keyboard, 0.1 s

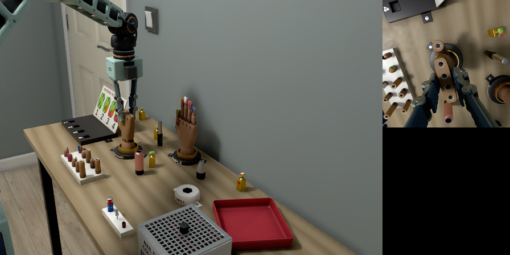R -192 435 1089, 0 100 0, 81 0 58, 25. Base. Camera 575, 1 40 92, 100 -3 0

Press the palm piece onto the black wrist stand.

> f3 x25
